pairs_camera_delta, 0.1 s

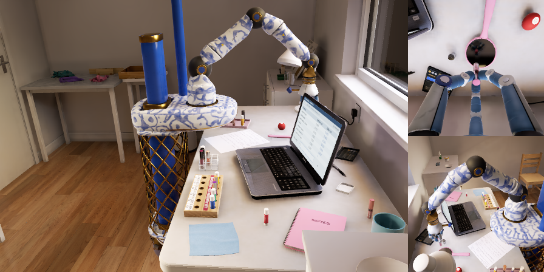R 509 -115 1691, 4 93 36, 61 -31 73, 9, tips 0 -12 146, 12 6 146, -11 6 146. Base. Camera 695, -5 -93 -37

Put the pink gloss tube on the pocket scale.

position x=+50 y=+11 z=-21 rotation rx=+0.1 ry=+0.2 rz=-0.6 grip=-9 thumb thumb_x=+0 thumb_y=+11 thumb_z=-6 index index_x=-17 index_y=-8 index_z=-10 middle middle_x=+17 middle_y=-9 middle_z=-10 | base forward=+0 left=+0 turn_left=+0.0
